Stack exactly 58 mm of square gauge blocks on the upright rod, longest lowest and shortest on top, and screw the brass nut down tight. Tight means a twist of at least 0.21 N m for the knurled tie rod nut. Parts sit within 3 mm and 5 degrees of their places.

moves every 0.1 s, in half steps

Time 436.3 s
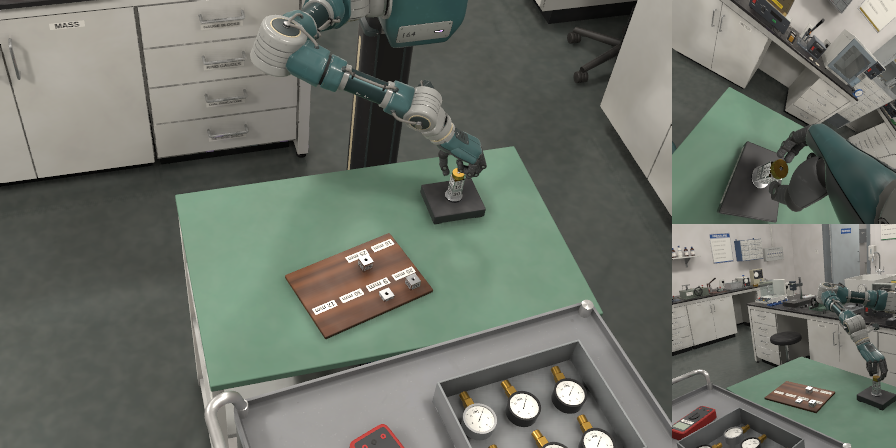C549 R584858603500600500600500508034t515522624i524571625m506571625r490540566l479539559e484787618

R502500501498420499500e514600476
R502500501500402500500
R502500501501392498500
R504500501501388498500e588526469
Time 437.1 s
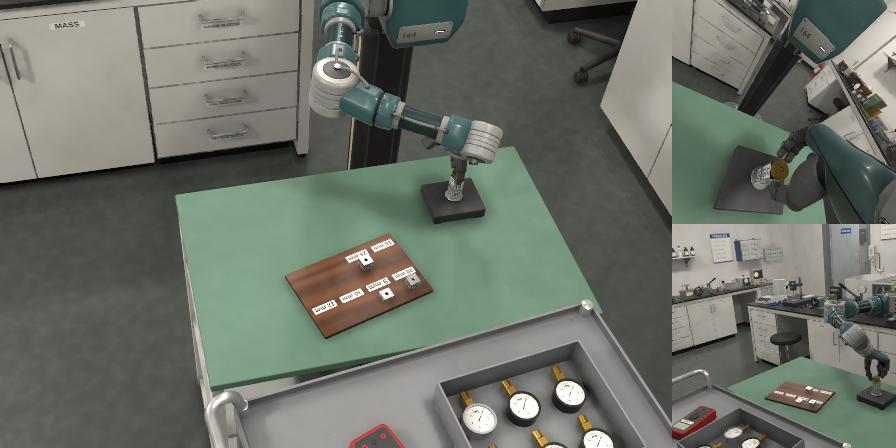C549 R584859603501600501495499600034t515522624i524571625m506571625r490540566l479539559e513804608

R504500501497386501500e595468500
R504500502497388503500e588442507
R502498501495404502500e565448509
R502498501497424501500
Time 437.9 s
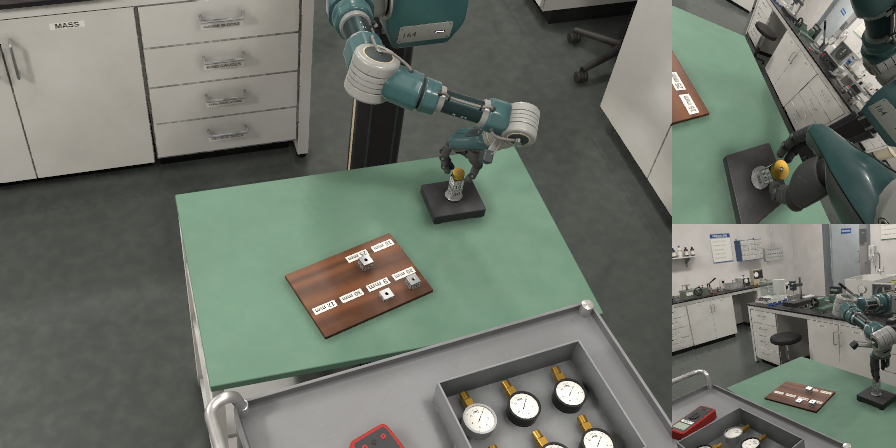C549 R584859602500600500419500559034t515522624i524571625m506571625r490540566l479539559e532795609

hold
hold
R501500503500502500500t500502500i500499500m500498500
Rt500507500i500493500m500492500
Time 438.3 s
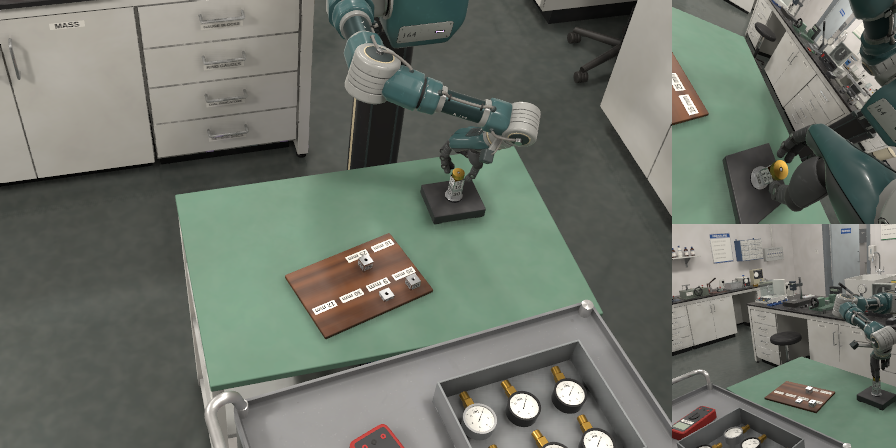C549 R584858603500600500420500559033t515523624i524571625m506571625r490540566l479539559e532795609

R501500503500502500500t500503500i500497500m500498500
R501500503500504500500t501509498i500496499m500496498r500500499l500500499
R502498501500506500500t502519494i499492497m500492496r500500497l500500497
R502498501500510500500t503531488i498485495m499485494
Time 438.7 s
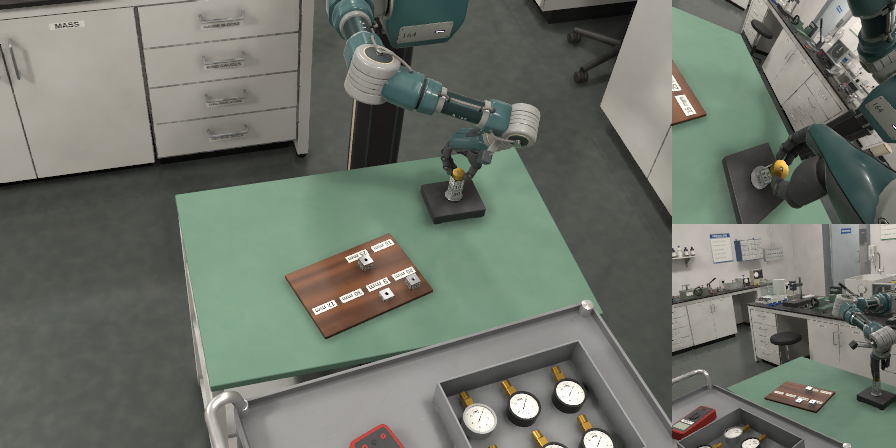C549 R585859602500600501422499562021t515530623i524565624m506566624r490540564l479539558e532795609

R501498503498526499500t503530489i498485496m499485495r500500497e492500499
R498498504498548499500t503528489r500500497l501501498
R498498504500580500500l501501498e461510495
R499498502502606501500t504529488m500486494r500500497l501501498e441508496
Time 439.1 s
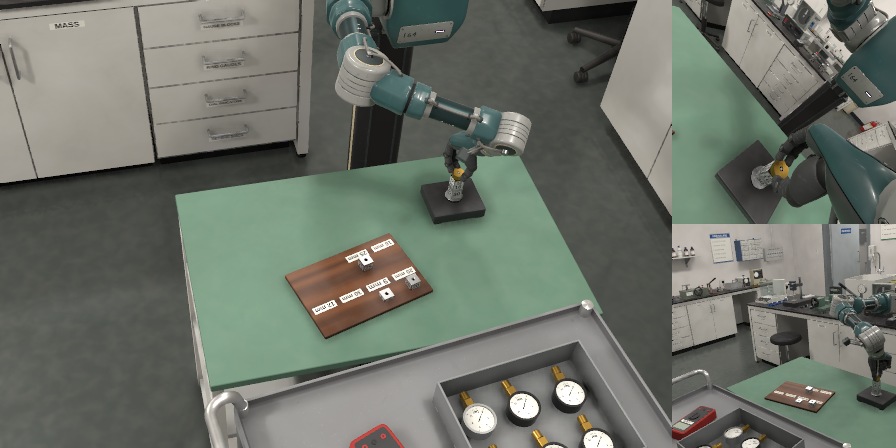C549 R584859602500600500456500590019t515530624i524564625m506565624r490540561l479540555e527796608

R499498502500616500500r500500497l500500498
R499498504500618500500e408500504
R499498504500620500500r500501497l500500498
R498498504500622500500e393488519
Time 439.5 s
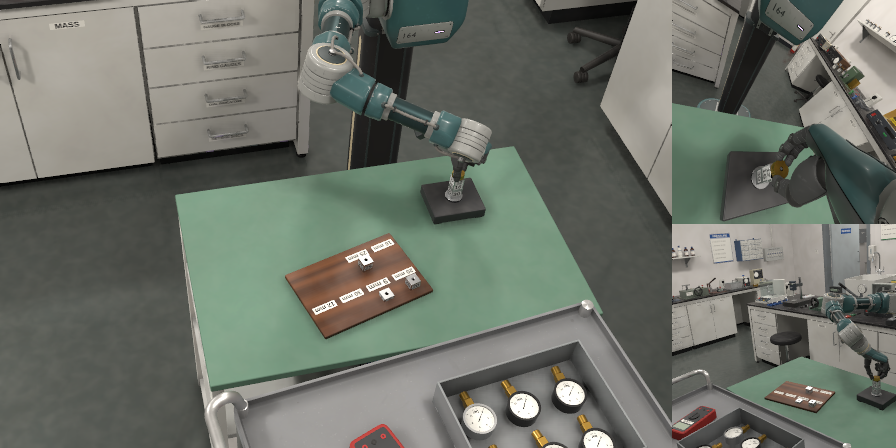C549 R584859603499600500541501591019t515531623i524564625m506565624r490540558l479540553e508796609

R500498504500622500500
R500498504500618500500r500501499l500501499e408464534
R500498504498608499500
R500498504498598499500e456434534
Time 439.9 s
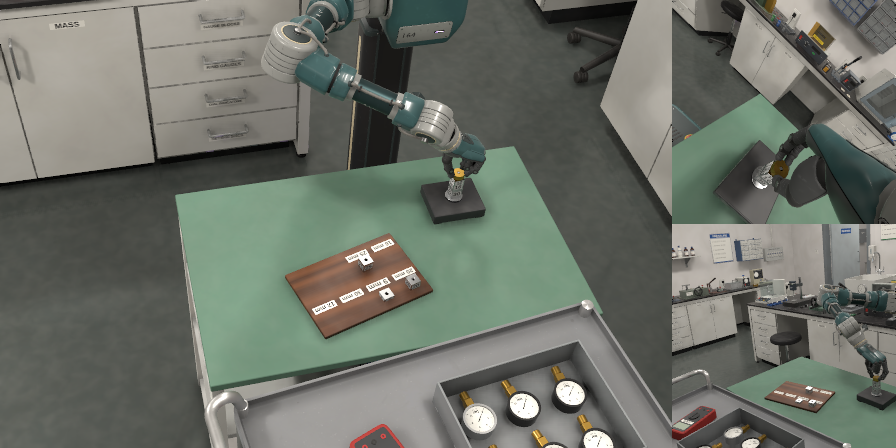C549 R584859603499600500595501531019t514531623i524564625m506565624r490541557l478541551e490789615

R500498504498582499500r499501499
R501498503498556499500
R501498503498534499500
R501500503500528500500
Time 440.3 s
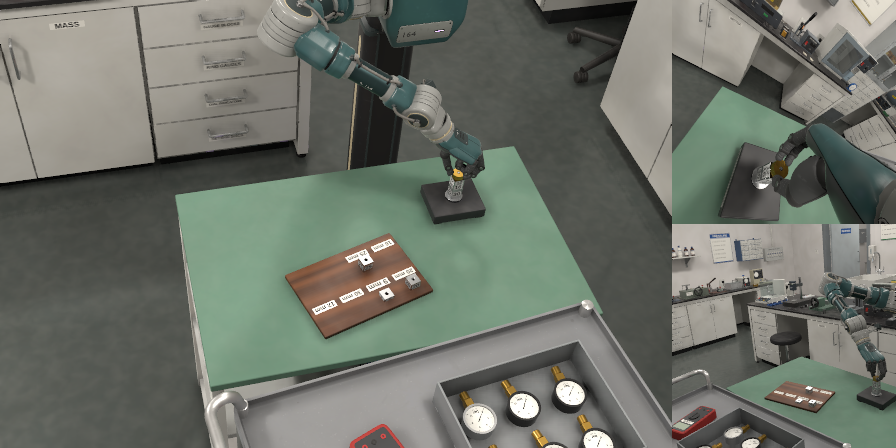C549 R584859603500600500600500496019t515531623i524564625m506565624r490542556l478542551e488776620

R501500503499528502500e530442516
R503500503499528502500
R501500503497528501500
R501500503499528502500e557432525
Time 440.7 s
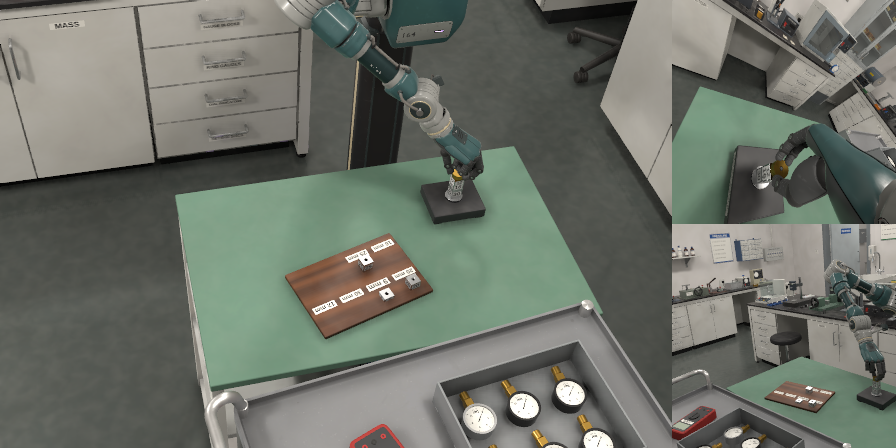C549 R584858603500600500596500473019t515531623i524564625m506565624r490542556l478542551e497762624

R500500504499528502500e536460517
R500500504501530503500e504496501
R500502504502536501500e474532485
R500500504500540500500e460554475
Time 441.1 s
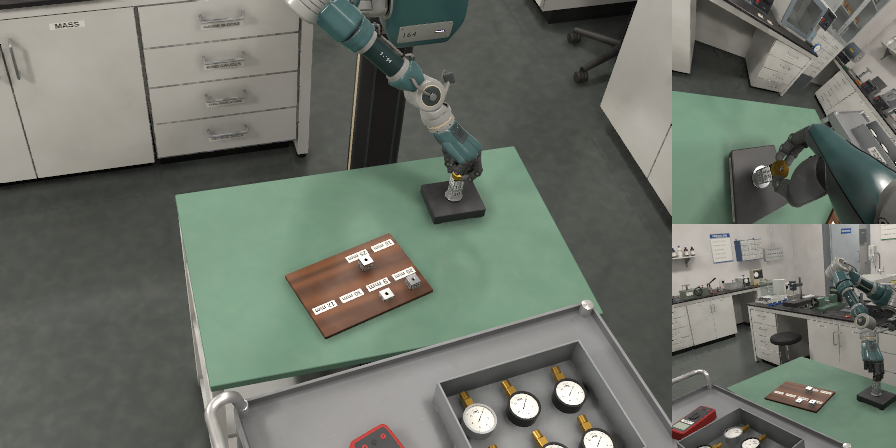C549 R584859603500600501587500451019t514531623i524564625m506566624r490542556l478542551e499759625

R501500503498540499500
R501500503500540500500
R501500503500542500500t506528488i498486495r500501500
R503500503499564502500
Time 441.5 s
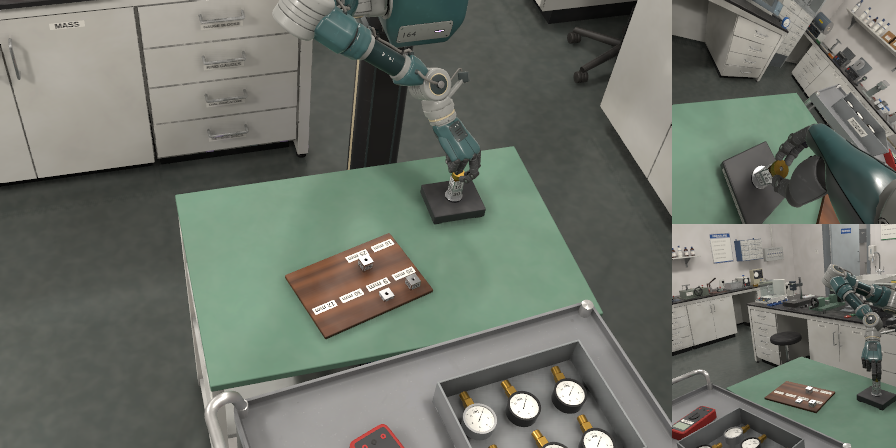C549 R584859603500600500568500426019t515531623i524564625m506565624r490542556l478542551e496767622

R503500503501594503500e568504480
R503500503501614503500
R504500501499620502500e616492486
R504502501499620502500
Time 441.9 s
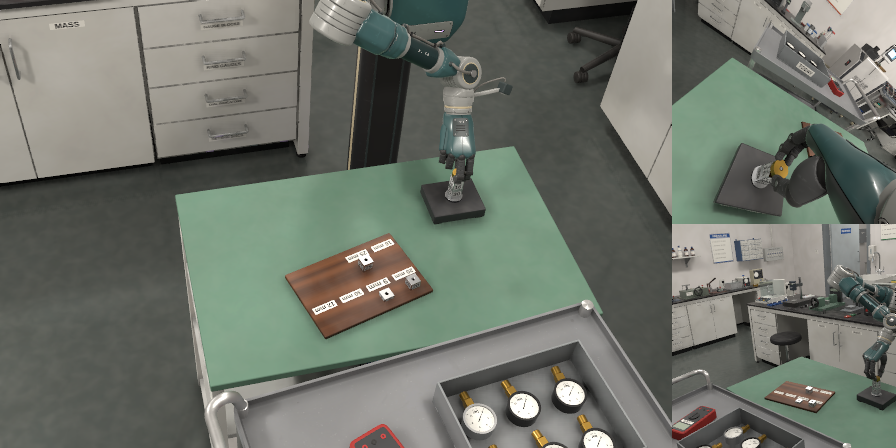C549 R585858603500600500493500400019t515531623i524564625m506565624r490543556l478542551e514767618

R504500501499622502500
R502500501502622501500
R502500501502620501500
R502500501501616503500
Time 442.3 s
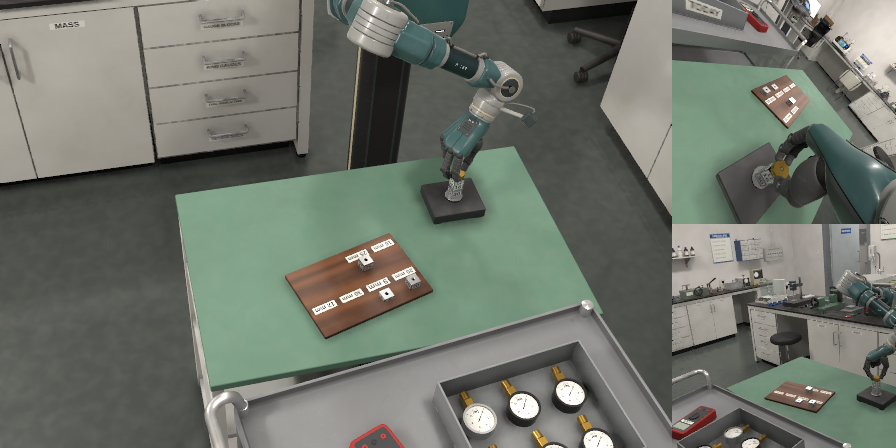C549 R585858603501600500425500433019t512531623i525563624m507565624r490543556l478542551e532772616

R499500502501608503500e543532494
R498502506502598501500t511528488m499484493e556480523
R498502506502584501500e582430559
R500500504500566500500t515529488i496488496e581432565
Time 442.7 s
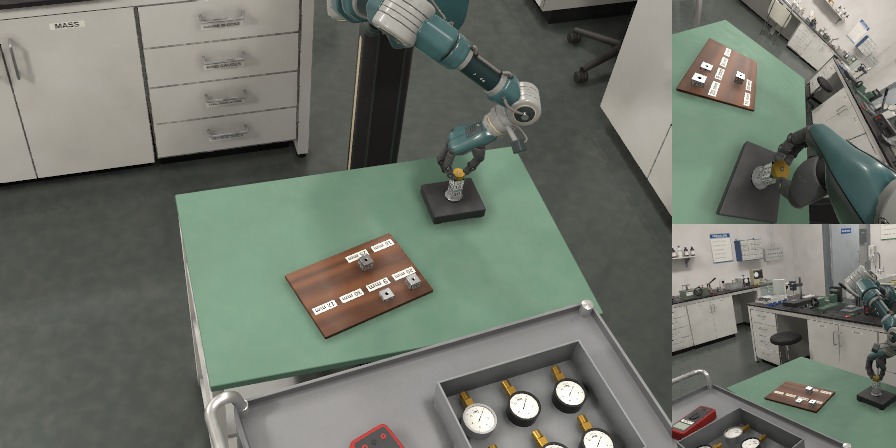C549 R585859602499600500400499504018t508531623i525562624m507566624r490543556l478542551e545767621

R500500504498536499500
Rt516528488i496485494m499486494e515494510
R501500498
Rt517528488m499488495
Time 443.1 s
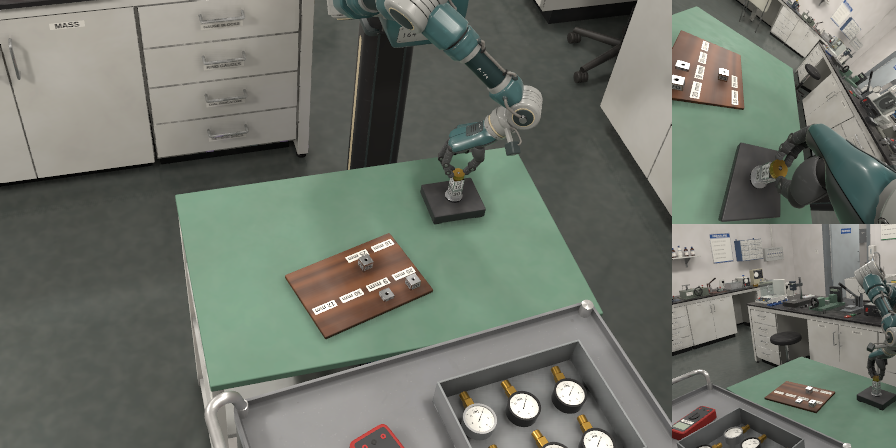C549 R585858603500600500401500514018t509532623i525565625m506564624r490543556l478542551e551763626

Rt511518494i498490497m499492497
Rt502503500i499498500m500498500
Rt500499500i500501500m500501500
R500498500t500498500i500501500m501501500
R500494500t501498500i500502500m500502500
R500480500t502498500i500502500m500502500
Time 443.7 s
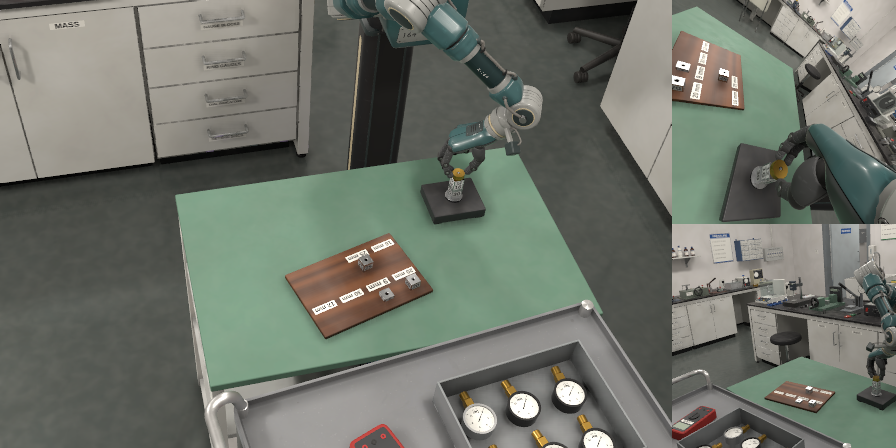C549 R585858603500600500401500514023t508529623i525567625m507567625r490543556l478542551e551763626

R501460503t503491501i500508500m500508500r500499502l500499502e485488500
R501436503t505485501i499513500m500514500r500497504l501497503e474482500
R499420502t504487501i499510500m500511500r500498506l501498505e467480502
R499410502t504493500i499506500r500499503l500500504e468478504
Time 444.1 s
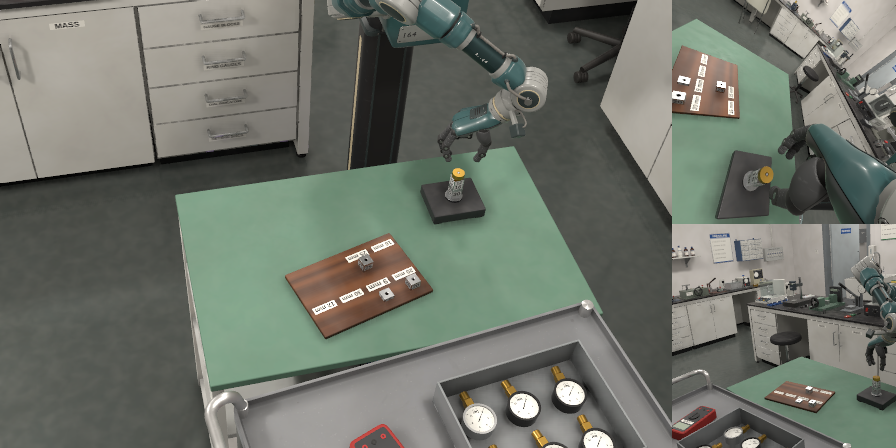C549 R585846603500600499401500514046t513517624i524578625m507578625r490540560l479539554e545759627

R501416503t502498500m500501500r500500502l500500503e478476511
R502434501r500500502e490478513
R501458503m500500501l500500502
R501480503r500500502
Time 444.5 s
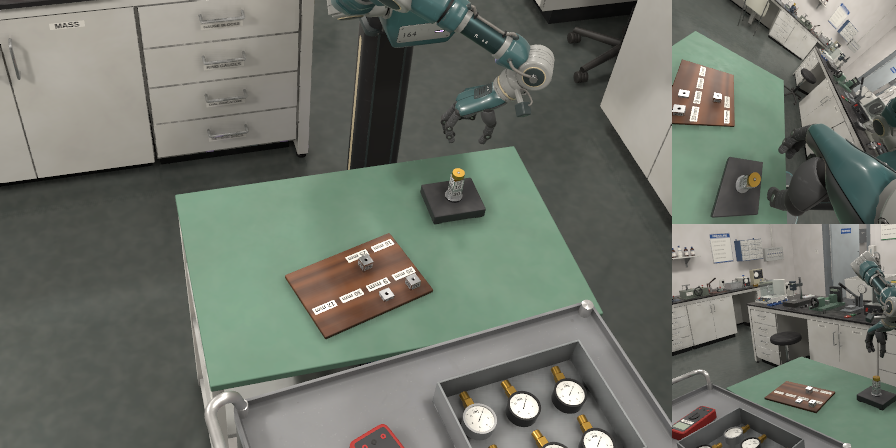C549 R585832603500600500401500514050t514515624i524579625m506579625r490540563l478539558e542754630

Rr500500502l501500502
Rr500500502l501500501
Rr500500502
hold
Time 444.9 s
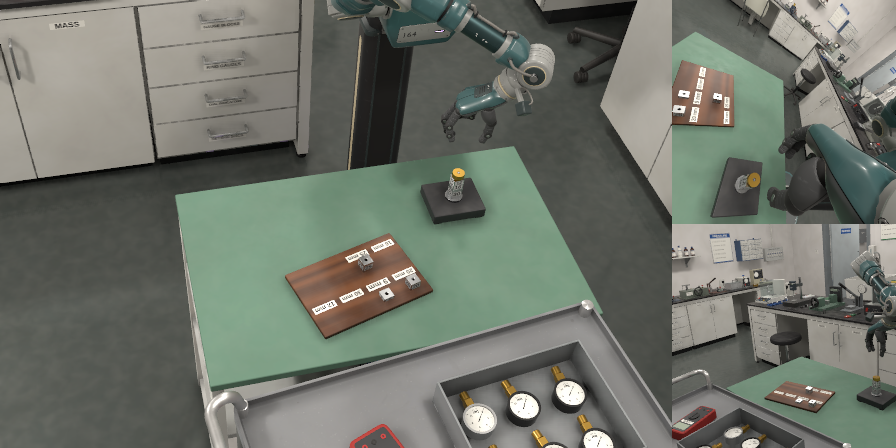C549 R585831603500600500401500514050t514515624i524579625m506579625r490540565l479539559e542754630

hold
hold
hold
hold
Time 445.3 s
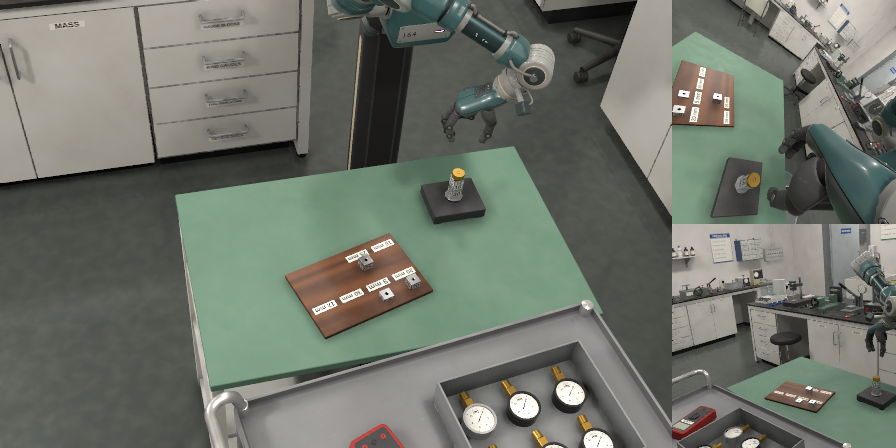C549 R585831603500600500401500514050t514515624i524579625m506579625r490540566l479539559e542754630

done
